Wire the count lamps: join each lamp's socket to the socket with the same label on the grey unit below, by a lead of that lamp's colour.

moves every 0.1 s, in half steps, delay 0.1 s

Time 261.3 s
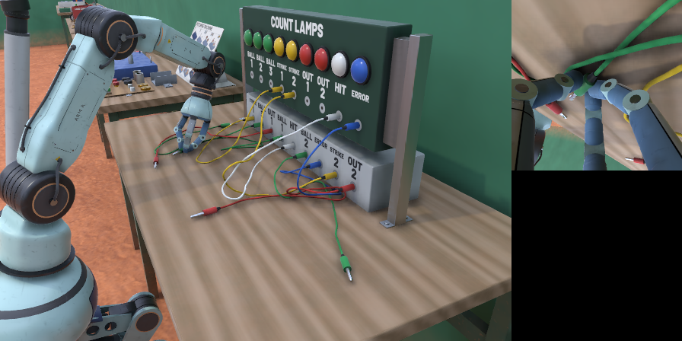C525 R445612532472590467584506445005t500477645i500499645m492500648e416525486

R500506498t500529484i471484468m537483463
Rt500513495i497499492m512497488
R501508496t500501501i518511501m491509498
R501510496t500499502i520512503m488511499
Ri518509504
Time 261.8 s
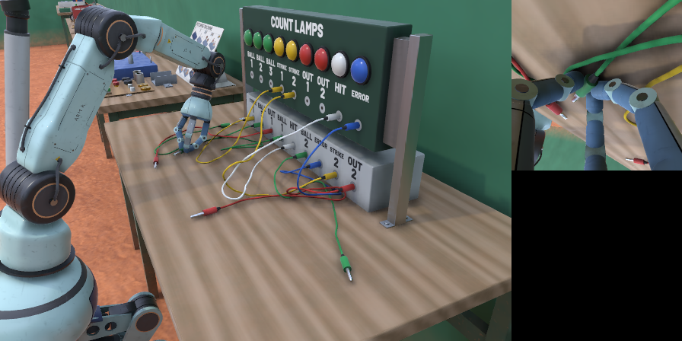C525 R445612532472590468584506445008t500478645i503503643m491504646e416525486

R500510498t500498502i517508505
Ri518508505
Ri519509506
Rt500504501i510504506m504498500
Ri506502505
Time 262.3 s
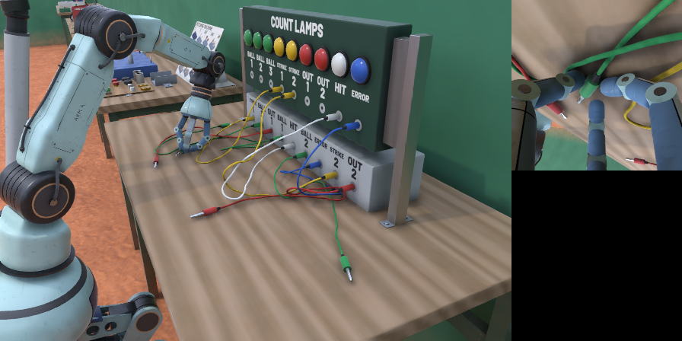C525 R445612532472591468583506445023t500478646i511507641m479512647e416525486

R500510498t500505500i505502505
Rt500507499i504500504m504497500
Rt500507499i503500504m504497500
Rt500502499i507502503m504498500
Rm505498500
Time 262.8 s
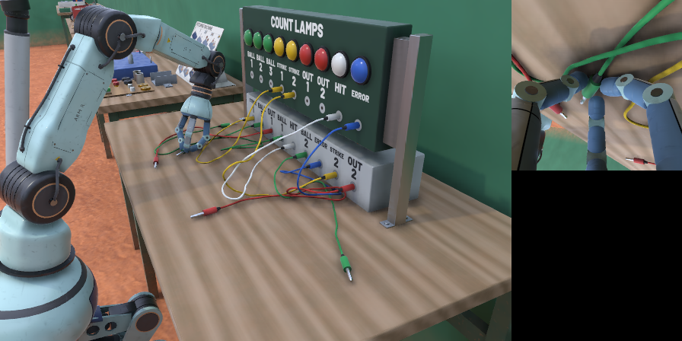C525 R445612532473591468583506445016t500481647i509507644m485508647e416525486

Rt500517492i489492493m518490489
Rt500531481i473483478m533481471
Rt500540470i464478462m540476454
Ri470477466m535476460
Rt500535473i472475466m534475460
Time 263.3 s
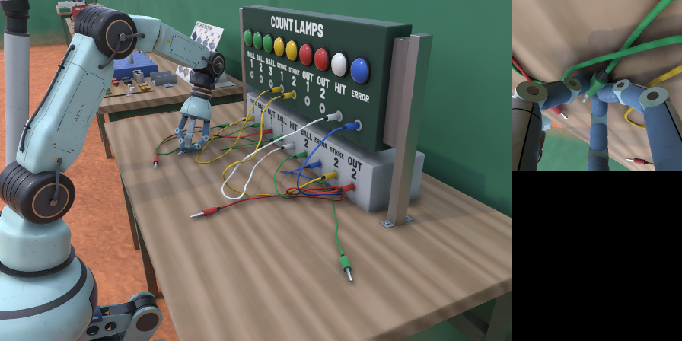C525 R445612532472590468583506445006t500486645i502508641m492508644e416525486

Rt500534475i473474466
Rt500533476i472475465m535474459
Rm536476458
hold
hold
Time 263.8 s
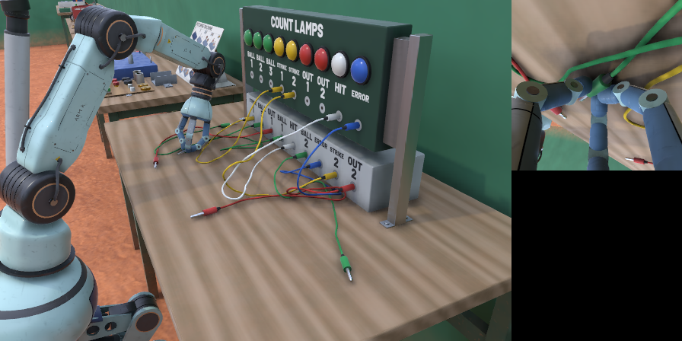C525 R445612532473590467584505445006t500487644i501509641m492508644e416525486

hold
Rt500506494i502493501m509491494
Rt500482498i510498506m495500502
Rt500486495m492500503
Rt500486495i516498507m493501503
Rt500487500i523496508m498501501
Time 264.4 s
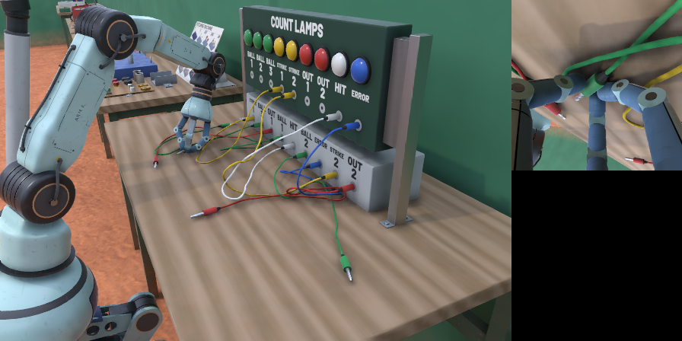C525 R445613532473590467584505445015t500475641i503507643m488507646e416525486

Rt500494504i529494508
Rt500499505i534495507
Rt500504503i536496506
Ri534499507
Ri531504507
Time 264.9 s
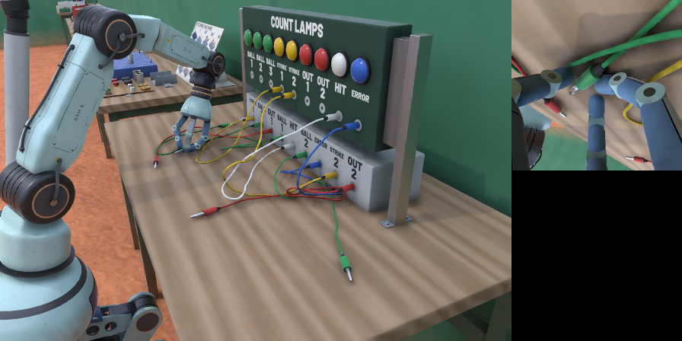C525 R445612531473591467583505445023t500467643i510500644m486508647e416525486

Ri527511508
Ri524516508
R499510504i521521508
R500500502i519525508
R502488498i518527507
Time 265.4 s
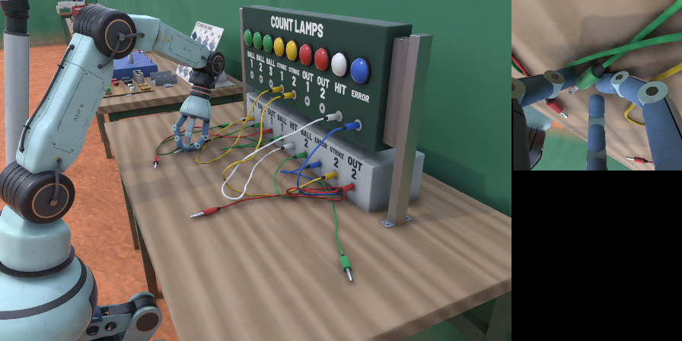C525 R445612532473591467584505445023t500469644i511503644m486508647e416524486

R509480494i515525506
R514478493i510514505
R509484494i503500503
Rt500499501
Rt500497502i498495500
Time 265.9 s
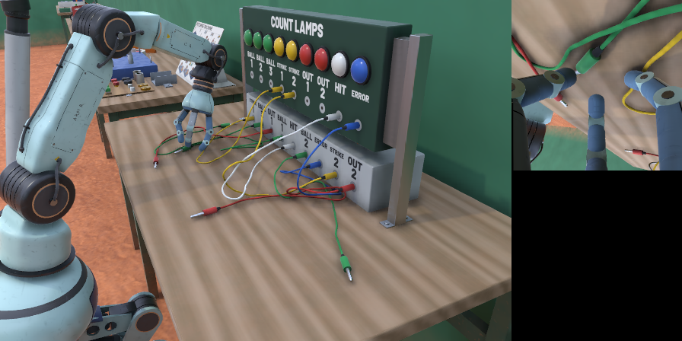C525 R447607530473590467583505445039t500469644i525526652m486508647e415524484

Rt500496502
Rt500496502i504498497
Ri491487496
Ri489486496
Ri489488496
hold
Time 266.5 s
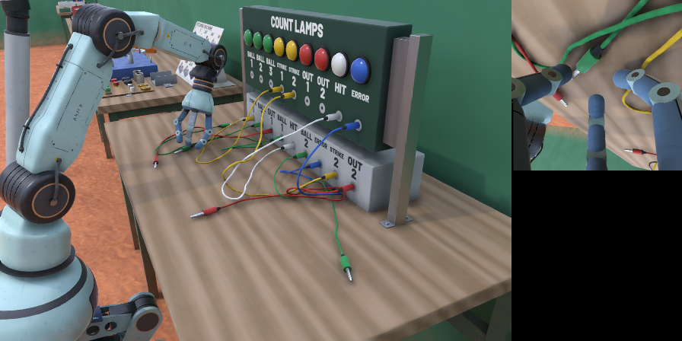C525 R447607530473590467584505445033t500464647i518513649m486508647e415524484

hold
Ri499499500
hold
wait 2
R489506483495512493500
R482512470491522486500
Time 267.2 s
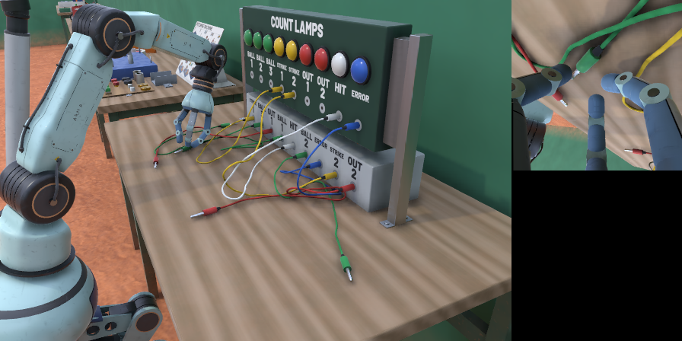C525 R447607530473590467583504444028t500464647i512507647m486508647e415524484

R484514478486516481500
R493514494484504478500
R498512502487500485500
R498506502493500492500
R496502511
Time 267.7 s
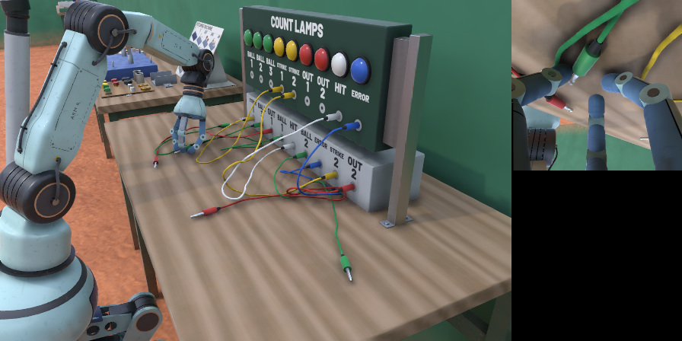C525 R444610526483590459576485437028t500464647i512507647m486508647e412522483

R495502522
R502502527
R512502531
R515502528
R514502519500500502500
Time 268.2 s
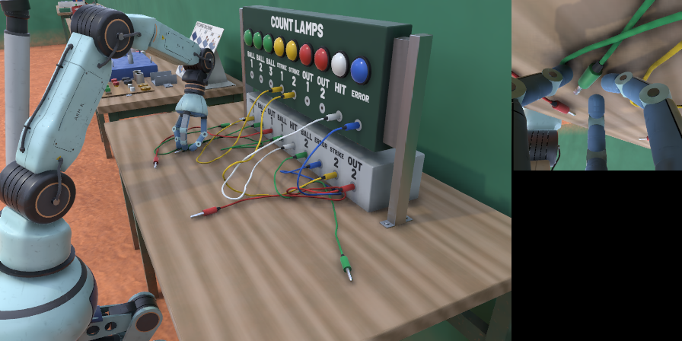C525 R445610533484590459576485437027t500465646i512507647m486508647e414524488

R511502508507500508500t500498501
R506500501515500515500
R503500496518500520500t500498500
R503500496516500520500t500500499
R503500496510500512500
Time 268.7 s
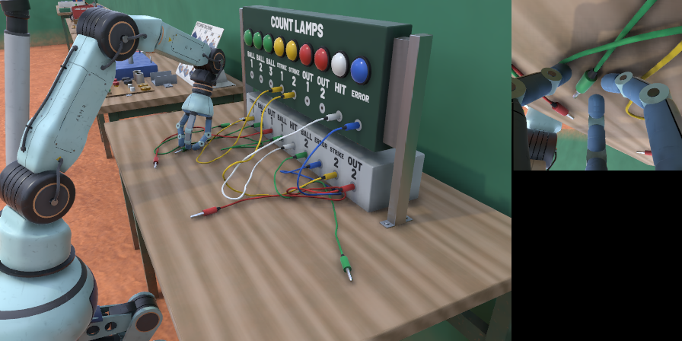C525 R447611534473591468578500437028t500463647i512507647m486508647e416526488

R502500498503500505500t500501500
hold
hold
R500504498500494500500t500505500i495497500m505497500
R498508498500488500500
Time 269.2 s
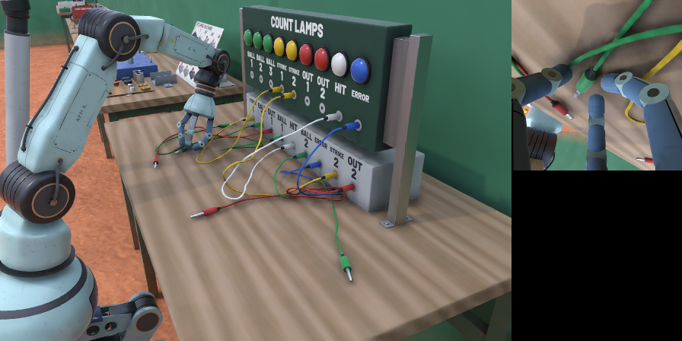C525 R447611534470590470578505437027t500464647i512507647m486508647e417526487

R498510498t500505500i495497500m505497500
R500510500500496500500t500505500i496498500m506497499
R500508500t500505500i497498501m505497500
Ri497498501m506497499
Rt500500499i497498501m507497499
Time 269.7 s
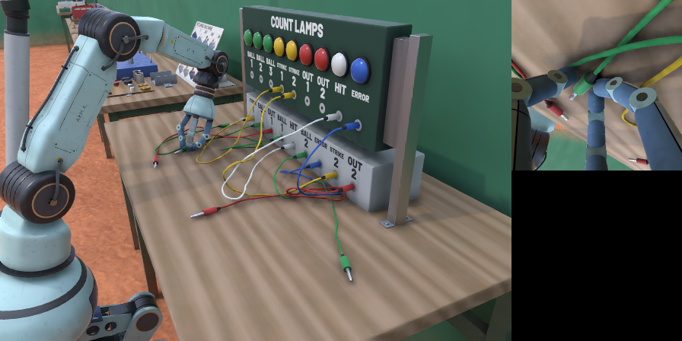C525 R447612534471591469581506442013t500470647i503502646m491504648e417526487

Rt500500499i497498500m509497498
Rt500502499i499500499m506498497
Rt500513496i488494491m518492488
Rt500527489i473486475m533483471
Rt500538479i461480455m543478451
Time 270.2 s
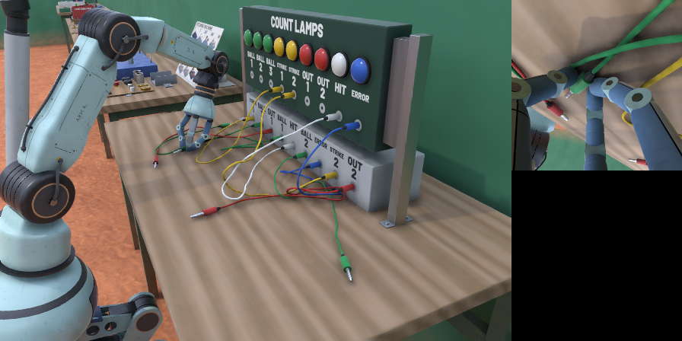C525 R447612534471590469581506442010t500472646i503498645m492501648e417526487

R502504498t500538476i459480449m544479446
Rt500536477m544480447
Ri461480451
Rt500533480i462481454m543481451
Rt500529484i464482461m541483458
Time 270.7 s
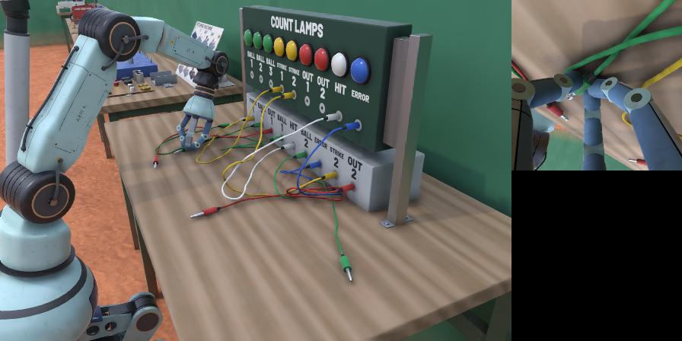C525 R447612534471590469581506442006t500477644i501498644m493498647e417526487

Rt500526487i467484467m538484464
R502502498t500523489i470485471m535486469
Rt500524488i469485470m536485467
Rt500525487i468484469m537485466
Rt500526487i468484468m537484465
Rt500527486i467484466m538484463
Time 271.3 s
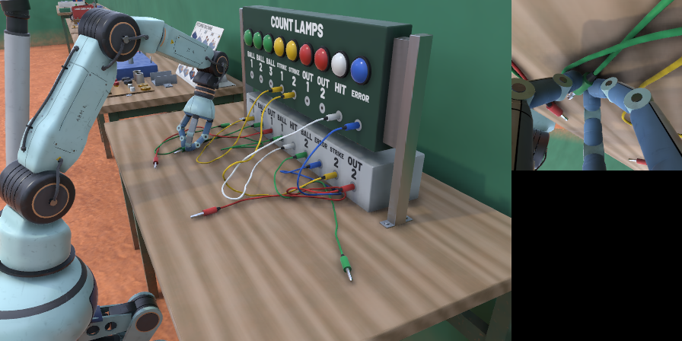C525 R447612534471590469581506442006t500476644i501498645m492498647e417526487

Rt500527485i466483465m539484462
Rt500528485i466483464m539483461
R500500500t500529484i465483463m540483460
R495488497i465482462m540483459
R487470493i464482461m541483458
R482452498500490500500t500521488i466481463m540485461
R485438505500478500500t500516491i475481468m539491465
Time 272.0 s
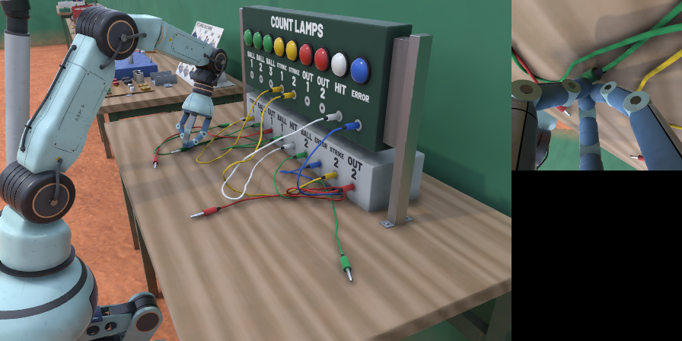C525 R445609533471591469581505442004t500487640i494501643m493491644e416524486

R492442511500458500500t500491507i512499505m504511503
R498464512500452500500t500492507
R500486508498472502500t500494505
Rt500501502
R502500500500500500500t500504500m502505500
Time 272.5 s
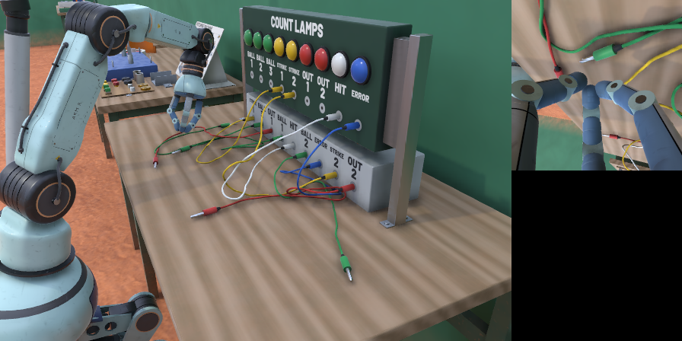C525 R443597535482590461595505469006t500480646i504505648m494497647e412523486

R500500500t500505500
Rt500505500
R500500500t500490500i505503498m492508499
Rt500479500m493507499
Ri505503499
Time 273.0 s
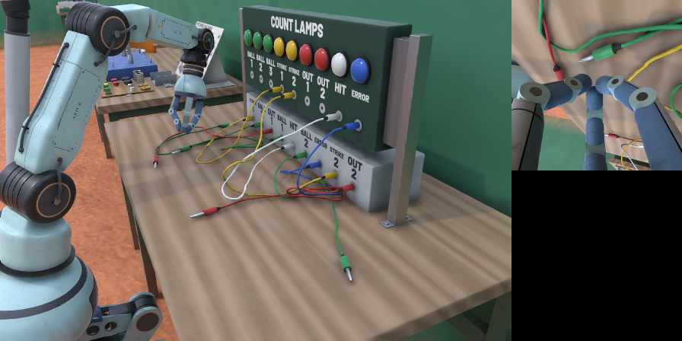C525 R444597535482591461595505469005t500484647i507504648m493502647e412523486

hold
hold
hold
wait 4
R500498498500504500500
R499496496500512500500
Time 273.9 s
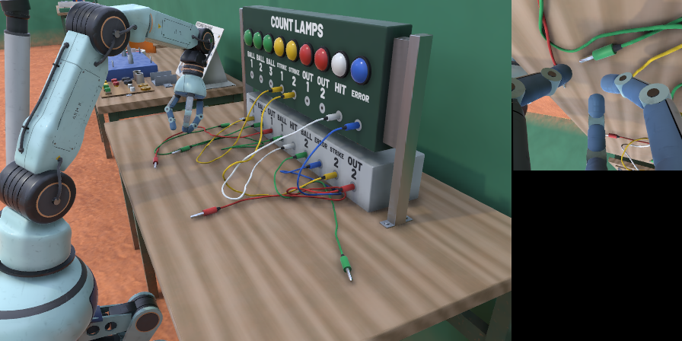C525 R444597535482590461595505468027t500464646i512507647m487507646e412523486

R499496494500520500500
R499500494500526500500
R500502492500532500500
R500502490500534500500
R500504492500532500500
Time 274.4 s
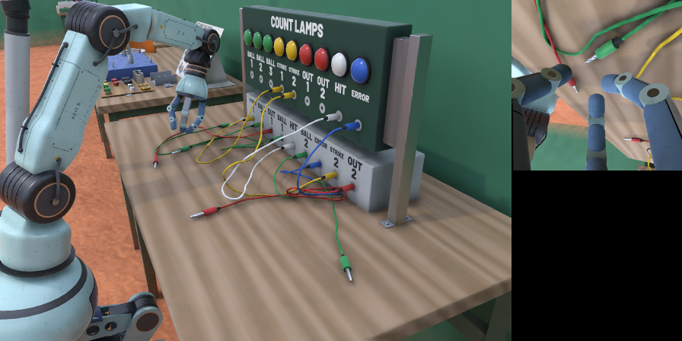C525 R443597533473590467585505447027t500464646i512507647m487507646e413522484

R503510495500532500500
R508520500500526500500
R514530503500518500500
R515532505
R515530505
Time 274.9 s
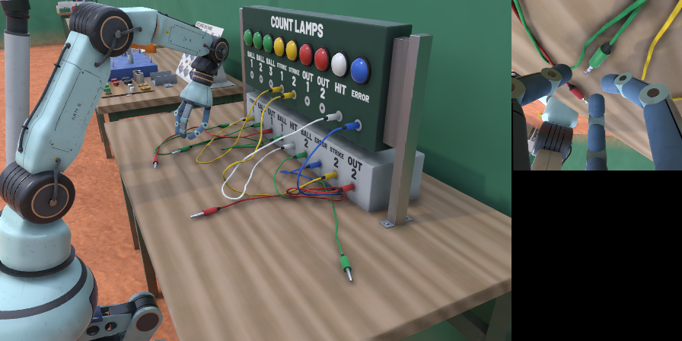C525 R445602533466590474570506429027t500464646i512507647m487507647e415523483

R507518504
hold
hold
R504510493
R505522487500502500500
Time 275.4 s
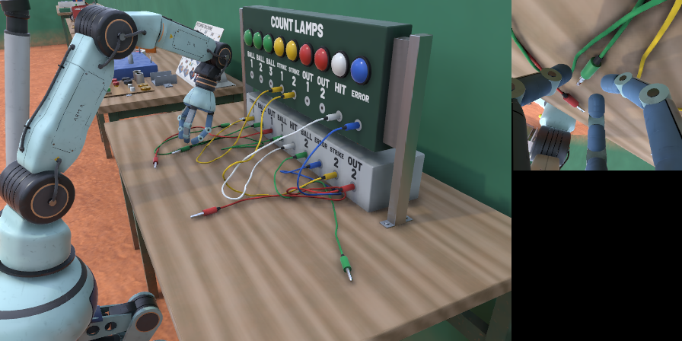C525 R447606533466590474570506429027t500464646i512507647m487507647e417524484

R502524490
R501522496
R500518500
R500512500
R500506500
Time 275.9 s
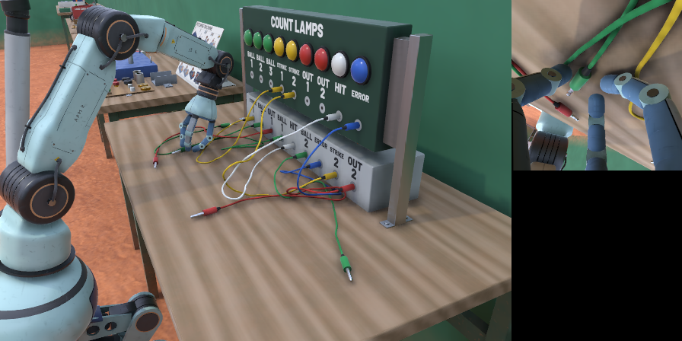C525 R447611532466590474570506428026t500464646i510506646m487507647e417525484

Ri503501502
Ri506502503
Ri508503504
Rt500505500i498498501m504498500
R498506500
R496508499500502500500t500505500i497498501m504498500
R496508499t500505500i498498501m505498500
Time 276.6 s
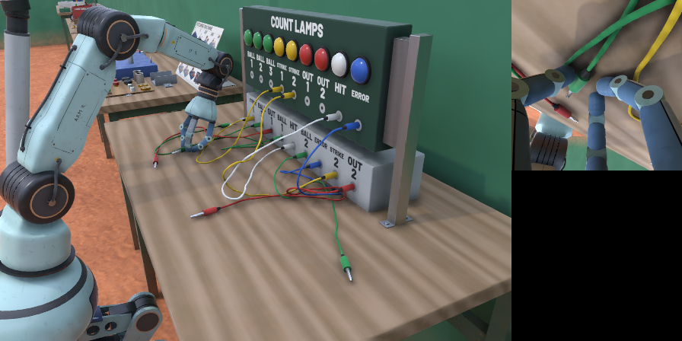C525 R447612532466590474569505428017t500468646i506504645m490506647e418525485

Rt500505500i499499502m505498500
Rt500505500m505497500
Rt500505500m506497499
Rt500505500
Rt500501500m505498498
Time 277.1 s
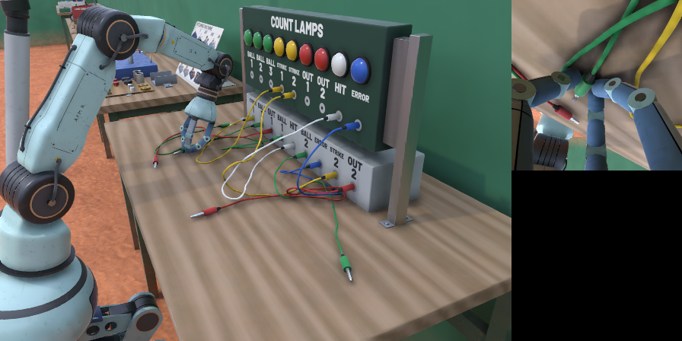C525 R447612532466591475569506428010t500474647i503502646m491504649e417525484

Rt500515493i483490487m523488483
Rt500529483i468482468m538479463
Rt500538474i461478449m545476444
R500504500t500536476i461479451m544477447
R498500500i462479452
